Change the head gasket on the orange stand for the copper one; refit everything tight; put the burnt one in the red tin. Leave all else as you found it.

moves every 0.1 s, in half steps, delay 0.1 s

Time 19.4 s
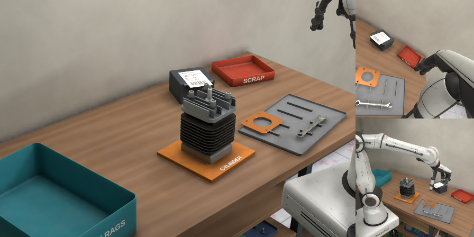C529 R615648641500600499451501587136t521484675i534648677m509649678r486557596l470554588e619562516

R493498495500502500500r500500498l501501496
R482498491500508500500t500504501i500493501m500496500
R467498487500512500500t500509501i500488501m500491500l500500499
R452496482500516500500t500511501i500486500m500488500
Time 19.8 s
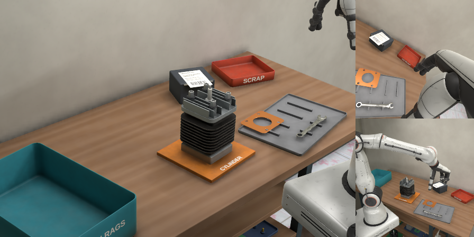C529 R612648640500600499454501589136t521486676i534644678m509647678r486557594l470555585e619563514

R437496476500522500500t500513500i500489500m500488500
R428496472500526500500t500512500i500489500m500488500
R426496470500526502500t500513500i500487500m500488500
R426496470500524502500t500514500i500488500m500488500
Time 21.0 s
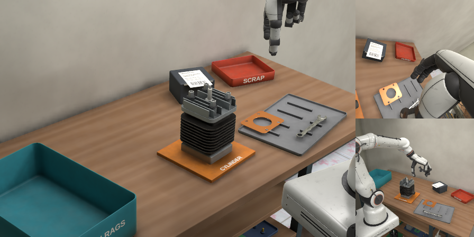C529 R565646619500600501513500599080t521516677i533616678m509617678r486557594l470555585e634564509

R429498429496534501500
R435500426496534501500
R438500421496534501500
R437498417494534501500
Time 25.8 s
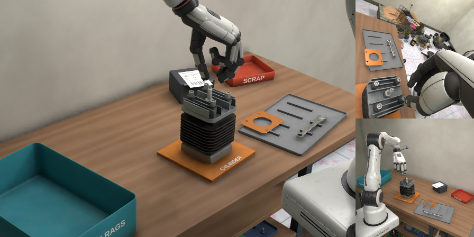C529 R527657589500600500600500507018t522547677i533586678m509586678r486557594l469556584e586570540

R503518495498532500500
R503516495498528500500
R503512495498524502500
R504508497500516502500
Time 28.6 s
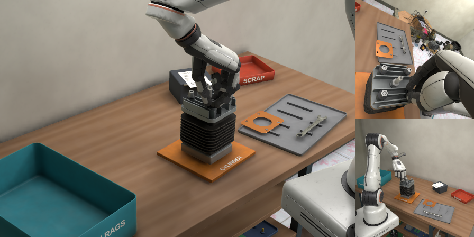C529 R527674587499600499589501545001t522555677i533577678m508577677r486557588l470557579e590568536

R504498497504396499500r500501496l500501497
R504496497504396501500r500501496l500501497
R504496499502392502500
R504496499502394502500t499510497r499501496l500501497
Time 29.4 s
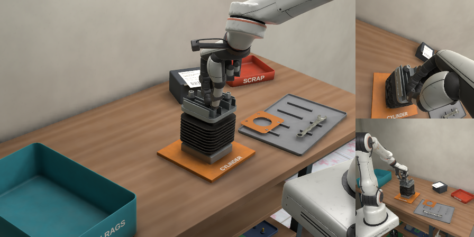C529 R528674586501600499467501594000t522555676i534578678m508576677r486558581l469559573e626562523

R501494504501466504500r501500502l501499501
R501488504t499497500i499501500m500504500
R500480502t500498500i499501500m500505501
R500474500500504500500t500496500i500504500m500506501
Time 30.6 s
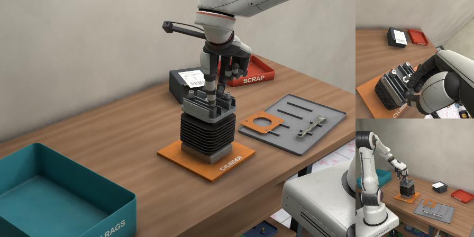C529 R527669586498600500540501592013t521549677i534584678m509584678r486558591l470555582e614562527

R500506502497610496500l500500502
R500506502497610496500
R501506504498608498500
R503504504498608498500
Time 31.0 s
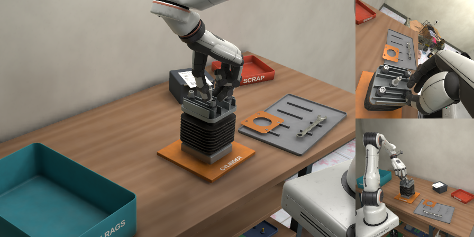C529 R527670587499600501594501533013t521549677i534584678m509584678r486558593l470555585e591568536

R503504504496612501500
R503504504496610501500
R505502503496606501500
R505500503498602500500
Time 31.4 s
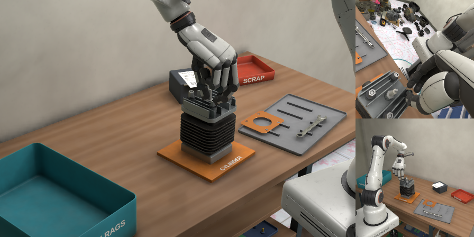C529 R527671587500600501583500445013t521549677i534584678m509584678r486558593l470555585e581575550

R504502501498586500500t500503500i500496500m500497500
R504510499498556502500t500505500i500494500m500495500
R504518499498528502500t500505500i500494500m500495500
R504512499498510502500t500505500i500493500m499500500
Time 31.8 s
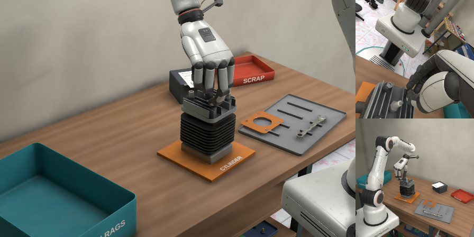C529 R527673587500600500551500414005t521553677i534579679m509580678r486558593l470555585e583575554

Rt500505500i499499499m500501500
Rt500504498i499496498m500498499
Rt501506497i498495497m500495498r500500496l501501497
Rt501506497l501501496
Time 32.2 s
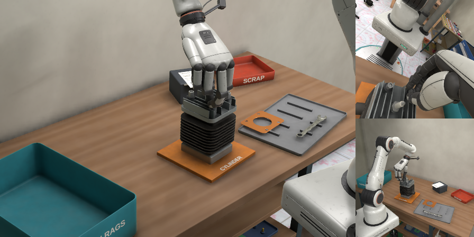C529 R527673588500600500550500414003t521555677i534578678m509580678r486558593l470555585e583575554

Rt501507498r500500496
R502498500500488500500r500500496l501501496
R502498500500468500500m500497499r500500496
R502498498500440500500r500500496l501501497
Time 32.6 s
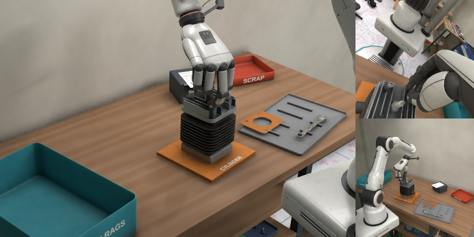C529 R527674588500600499556500417002t521555676i534578678m509579677r486558588l470557579e583575554

R502498498502414500500t501508498i499494499m500496499r499501496l500501497
R502498498502400500500t501509497i499494498r499501496l500500497
R501498496502394500500t501510497m500495498r499501496l500501497
R501498496504396499500r500501497l500501497
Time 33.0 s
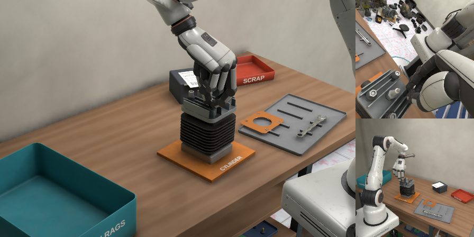C529 R527673587499600499597501477001t521555676i534577678m509578677r486558583l470558575e581574546

R501498496504392499500r500501497
R504498497504394499500r500502498l500501498
R504498497504394499500
R504496497502394500500
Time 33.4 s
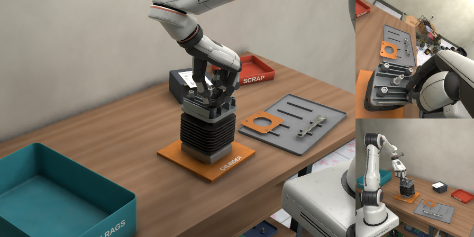C529 R527674587499600499584501554001t521555676i534577678m509578677r486560580l469559572e592567535

R504496499502394500500
R504496499502394502500
R504496499503394504500
R504496499503400504500
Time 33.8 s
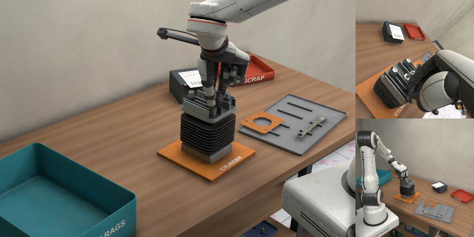C529 R528674586501600499521501598001t521555676i534577678m509578677r486560580l469559572e614562527

R504496501503400504500
R504496501503412504500t501506498i499497499m500498499
R504494501503428504500t500501500i500499500m500499500
R502494502501450504500t499499500i500500499m500502500
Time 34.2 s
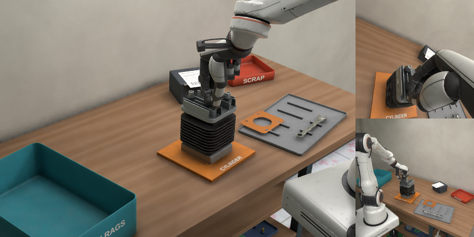C529 R528674586501600500461501592001t522555676i534578678m509576677r486560580l469559572e628562522

R501492504t499498500i500500499m500504500
R500486502t499498500i499501499m500504500
R500478500t500498500i499502500m500505501
R502478500500512500500t500497500i500504501m500505501
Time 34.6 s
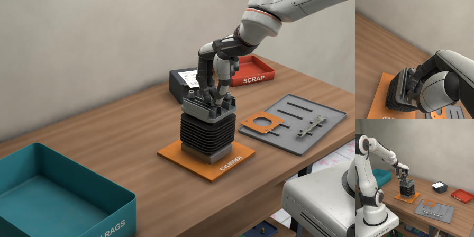C529 R528671586500600500447500585006t521552677i534579678m509580677r486560580l469559572e634563519

R502488500498538500500i500504501r500500504l501498504
R500498500498558500500i500503500r500498505l500498504
R498502500500574498500r500496506l501497508
R498500500500590498500r500498508l500499505
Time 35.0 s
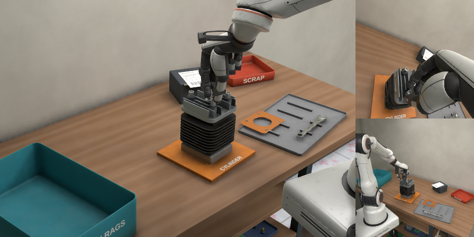C529 R528669586499600499476500597012t521550677i534583678m509584678r486559584l469557576e631563521

R496502501500600498500l501500505
R498504500497604496500t500499500r500501505l501500502
R498504502497608496500r500500503l501500502
R498504502498612498500r500500503l500500502
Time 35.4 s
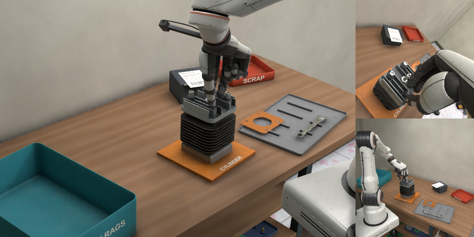C529 R527669587499600500558501581013t521549677i534583678m509584678r486557592l470556582e604563530

R500506502498610498500l500500502
R503506504496610499500l500499502
R503506504496610499500
R503504504496610499500
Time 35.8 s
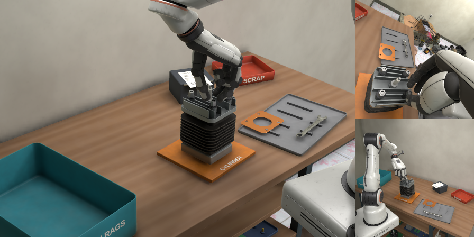C529 R527670587499600501599501513013t521549677i534584678m509584678r486557594l469556584e585570540

R503504504496608499500
R503504504496608501500
R504502501498604500500
R506500501498594500500
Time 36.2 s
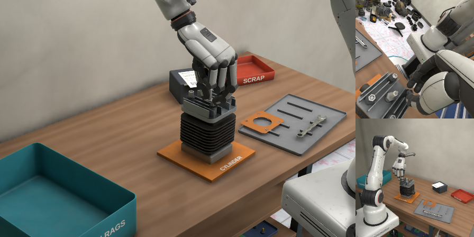C529 R527671587500600501578500438013t521549677i534584678m509584678r486557594l469555584e581575551

R504504501496572503500t501505500i500496500m500495500
R504514501496542503500
R504516499498520502500i500495500
Rt500504500i500495500m500495500
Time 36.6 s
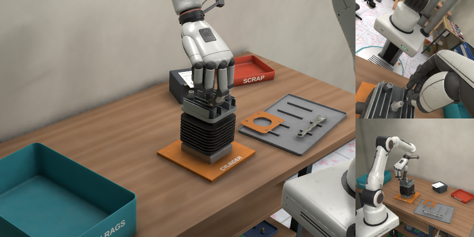C529 R527673588500600500551500414005t521553677i534580678m509580678r486557594l469555584e583575554

Rt500504500i499500500m500495500
Rt500499500i499501500m500495500
Rt500503499i499497499m500499499
R502500502500488500500t500507498i499494499m500498498r500500497l501500498
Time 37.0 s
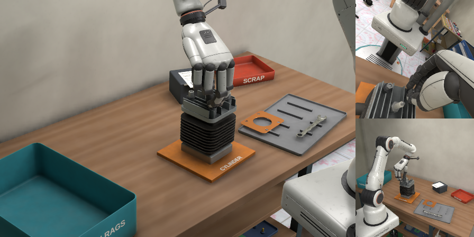C529 R527673587500600500550500414004t522553677i533580678m509577679r486557594l469555584e583575554

R502500502500466500500t501512496i499492498m500496497r500500496l501501496
R502500500502440500500m500495497r500500496
R502500498502414500500t501511497i499493498m500493497r500500496l501501496
R501500496502400500500r500500496l501501497
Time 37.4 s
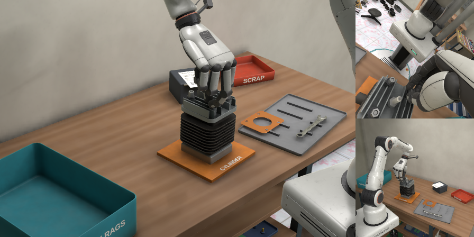C529 R527673587499600499582501442001t521555676i534577678m509578678r486557589l470556580e580575551

R502498498502396500500r500500496l501501497
R502498498504396499500r500501496l500501497
R502500498504396497500
R504498497504396499500r499501496l500501497
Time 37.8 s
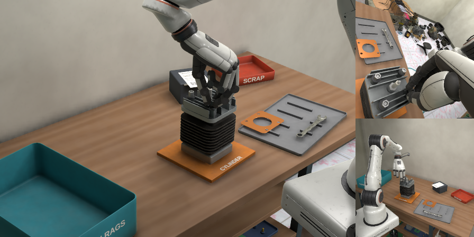C529 R527673587499600499598501518001t521555677i534577678m509577678r486558585l470558576e585571540

R504498497502396500500
R504498497502398500500r499501496l500501497
R504498499502398502500
R504498499502398502500
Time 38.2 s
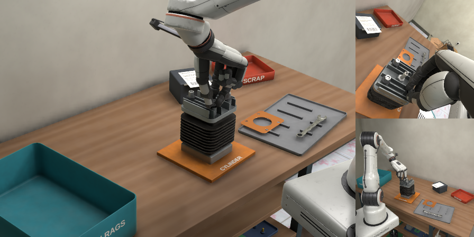C529 R527673587500600499555501583001t521555677i534577678m509577678r486559581l469559573e603564531

R504498499502400502500m499495498r500502499
R504496499503398504500
R504496501503400504500
R504496501503412504500t501507498i499497499m500497499
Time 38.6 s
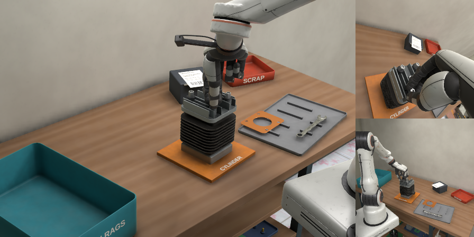C529 R528673586501600499481501598000t521555677i534577678m509577678r486560580l469559573e625562524

R504498501501432504500t500501500i500499500m500499500r500499500
R503496504501454504500t500499500i500501500m500501500
R501492504t500498500i500501500m500502500
R500486502t500498500i500502500m500503500
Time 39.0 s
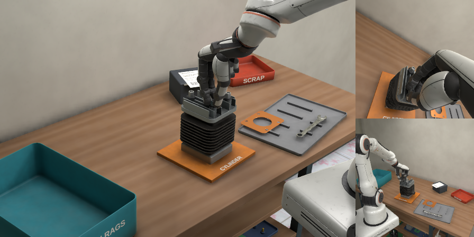C529 R528673586501600500447500585003t522553677i535578679m509577678r486559580l469559573e632563520

R502478502t500498500i500502500m500504500
R502480500498512500500t500495499i499506499m501507499r500499503l500499502
R500488500498536500500t500496499i499505499m500505499r500499506l500499505
R498498500498558500500t500498500m500503500r500499505l500498504
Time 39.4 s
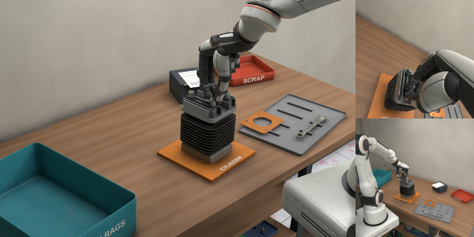C529 R528669586500600500454500589011t521550677i534582678m509583678r486558581l469558574e634563519

R498500500500574500500i500501500r500499509l501498507
R498502500500590498500l501498506
R498502500498600498500r500499506l500501504
R498504500497606496500r500500503l500500502
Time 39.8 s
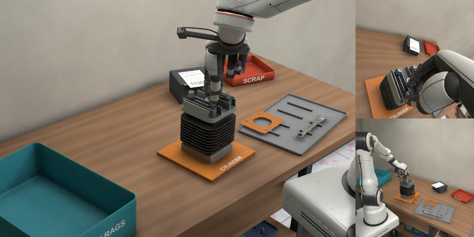C529 R528669586498600500512500599014t521549677i534584678m509585678r486557591l469556582e623562525

R498504500497608496500l501500502
R498504502497608496500
R501504504497610496500r500500501
R503506504498608498500l500499501
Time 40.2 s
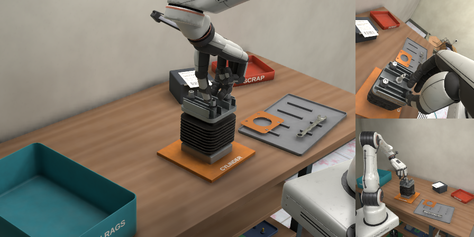C529 R527669587499600501585501552014t521549677i534584678m509584678r486557593l470556584e593566534

R503506504498612498500
R503504504496608499500
R503504504496608501500
R505504503496610501500
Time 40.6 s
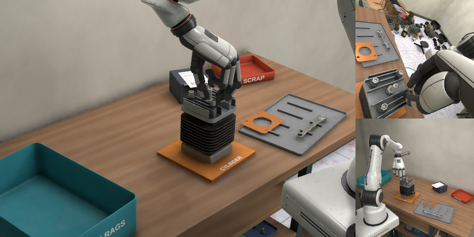C529 R527670587500600501599501483014t521549677i534584678m509584678r486557594l470555585e583572543

R504502501496606501500
R504500501498594500500
R504504501498572502500t500506500i500495500m500495500
R504514501498542502500
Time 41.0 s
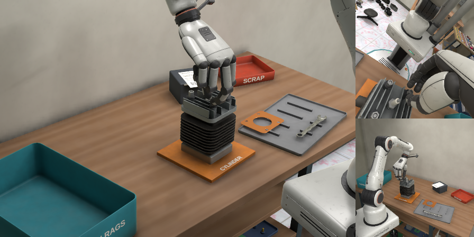C529 R527671588501600501557500418012t521550677i534584678m509584678r486557594l470555585e583575553

R504514499498518502500t500506500i500495500m500495500
R502506500498506502500t500506500i500495500m501500500
Rt500503499i500499500m500499500
R504500499t500506498i499498499m500497499r500500498l501501498
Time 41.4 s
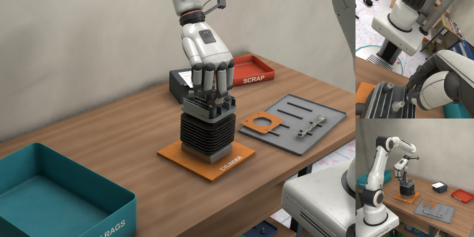C529 R527673588500600500550500413003t522555678i534579679m509581678r486557594l470555585e583575554

R504500499500480500500t500508497i499497498m499495498r500500496l501501496
R502500498500444500500r500500496
R501500496502414500500t501509497i499495499m500495498r500500496l501501496
R501498496502398500500t501510497i499495499r500500496l501501496
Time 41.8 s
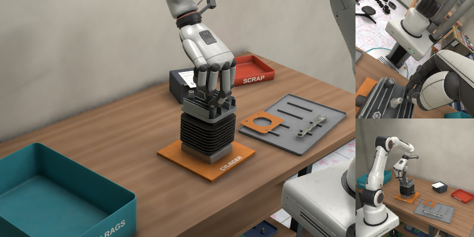C529 R527673588499600499572500431002t521556677i534579678m508579678r486557590l470556581e582576553

R501498496502394500500t501511496m500495498r500500496
R503498495502390500500t501512496i499495498r499501496l500501497
R503498495504390499500r499501496l500500497
R504498497504392499500r500501496l500501497
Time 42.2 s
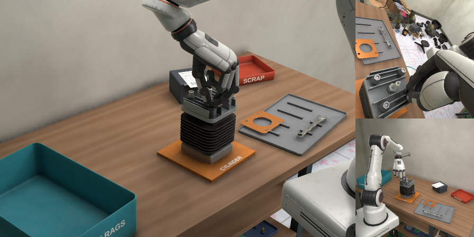C529 R527673587499600499599501514001t521556677i534577678m509578678r486557585l470558576e584571540

R504496497504390499500r500501496l500501497
R504496497504390499500
R506496497504394499500r499502498l500501498
R506494499502392502500
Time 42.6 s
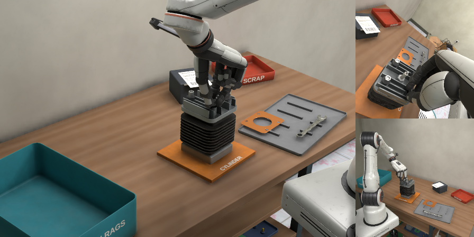C529 R527673587500600499565501576001t521556677i534577678m509578677r486558581l469559573e596565533

R506492501502394502500
R506492501503398504500r500502499
R504492501503406504500
R504490501503418504500
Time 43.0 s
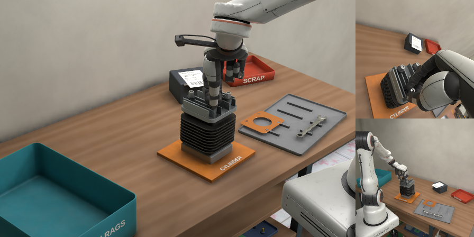C529 R528673586501600499492501600001t522556677i534578678m509578677r486560580l469559572e620562526

R504490501501428504500
R503490504501452504500
R501490504503480504500
hold
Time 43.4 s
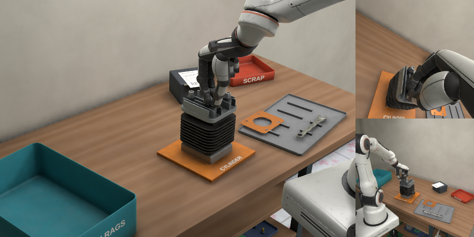C529 R528673586501600500449501586000t522556677i534579678m508577677r486561580l469559572e632563520

hold
R501494504t500508498i499496499m500498500
Rt500502500i500499500m500499500
R500490502t500499500i500501500m500501500
R500488502t500499500i500502500m500502500
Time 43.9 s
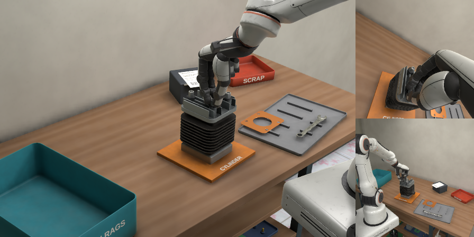C529 R528673586500600500449500586002t522554677i535579678m508577678r486561580l469559572e633563519

R500482502t500499499i500502499m500503499
R500482502498506500500t500498500i500503500m500503500
R500488500498528500500t500495500i500504500m500504500r500499502l500499502
R500496498498552500500m500504501r500498506l501496504
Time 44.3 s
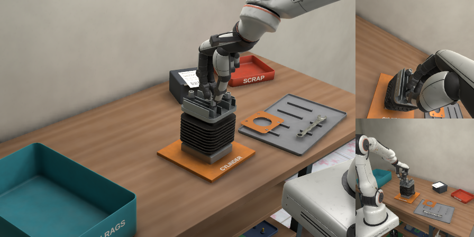C529 R528669587500600499453500588006t522553677i534582678m508580677r486561580l469559572e634563519

R498500498500572500500r500498505l501497507
R498502500500588498500i499500500r500498509l501499504
R498502500500598498500l500500503
R498502502498604498500t499500500r500499507l500500502
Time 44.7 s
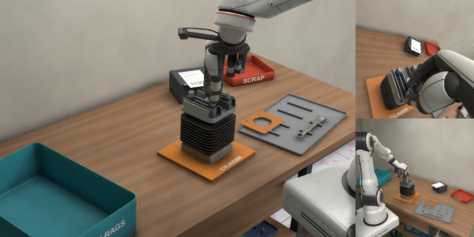C529 R528669586499600500518500598013t522549677i534584678m508584678r486557589l469556579e618562526

R498504502498610498500r500500503l500500502
R498506502497610496500r500500503l501500502
R500504502497608496500l501500502
R500504502498608498500l500500502
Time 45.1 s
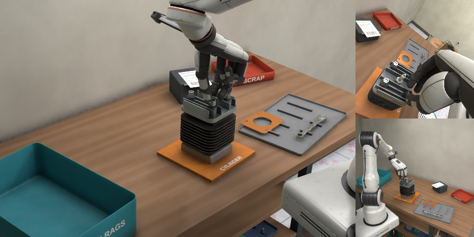C529 R527669587499600501578501563013t521549677i533584678m508584678r486557593l470556581e599565532

R503504504496612499500l500500503
R503504504496610499500
R503504504496608499500
R505504503498612500500
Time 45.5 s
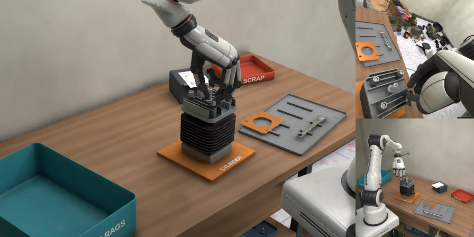C529 R527670587500600501599501487013t521549677i533584678m508584678r486557594l469556584e583572542

R505504503498608500500
R505502503496596503500
R505502503496574503500t500506500i500496500m500496500
R506510501498548502500i500495500m500495500
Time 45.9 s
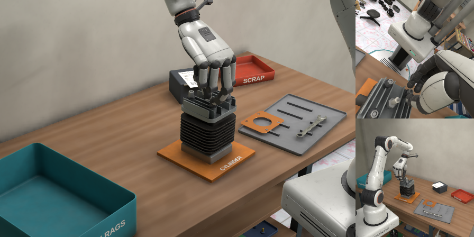C529 R527671588500600500563500423013t521549677i533584678m508584678r486557594l469556584e581575552

R504514499498524502500t500506500i500495500m500495500
Rt500506500i500495500m501500500
Rt500504498i500499499m500499499
Rt501507497i499497498m500498498r500500497l501500498
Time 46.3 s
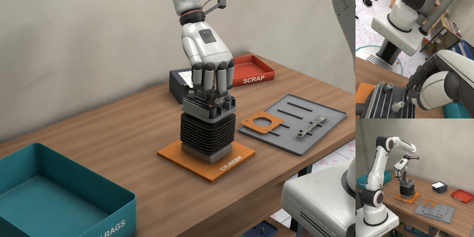C529 R527673588500600500550500413003t521555678i534579679m509580678r486557594l469556584e583575554

R504500499500486500500t501508497i499497498m500496498r500500496l501501496
R502500498502450500500r500500496
R502498498502418500500r500500496l501501496
R501498496502402500500t501509497i499496499m500496499r500500496l501501497
